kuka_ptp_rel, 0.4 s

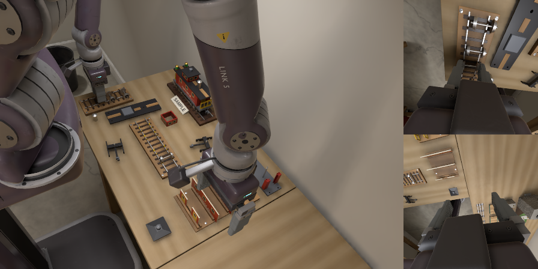R joints 35 20 18 122 0 19 -35, 308 -364 1057, 0 0 -100, 0 -100 0, 94. L joints 19 43 53 99 0 -15 -20, 275 261 845, 1 0 -100, -2 -100 0, 38. Torso joints 849. Base. Camera 89 -555 1563, 42 52 -75, 84 -53 10

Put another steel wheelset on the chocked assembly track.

L: PTP_REL {A1 -0.17, A2 -2.18, A3 -0.24, A4 1.87, A5 0.04, A6 0.56, A7 -0.12}
L: GRIP(28.0)
